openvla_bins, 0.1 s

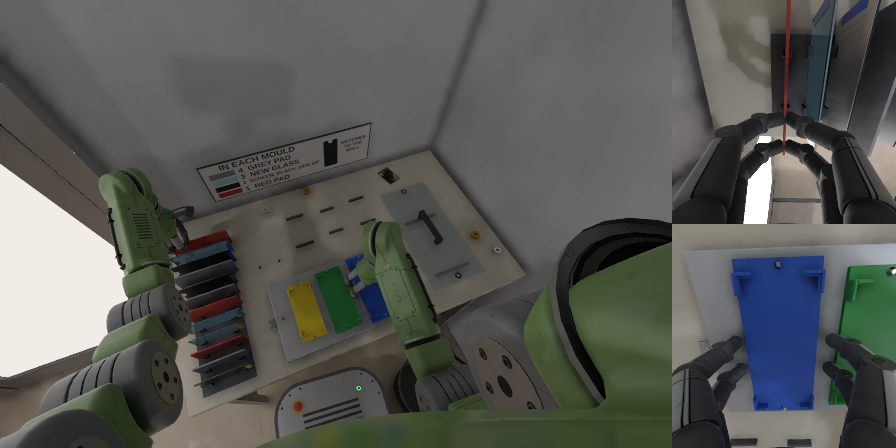R 99 168 832, 0 53 85, -93 30 -19, 92, tips 18 -54 147, 18 55 147, -18 55 146, -18 -54 147. L -447 57 841, 0 53 85, 36 79 -49, 0, tips 18 7 144, 18 -6 143, -18 -6 143, -18 7 143. Base. Head -15 58. Camera 817, 0 -53 -85

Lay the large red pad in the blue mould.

126 124 124 133 126 124 184 128 128 128 128 128 128 128 128 128 128 128 128 128 124 122 128 128 128 0 128 128 128 128 128 128 128 128 128 128 128 128 128 128 128 128 128
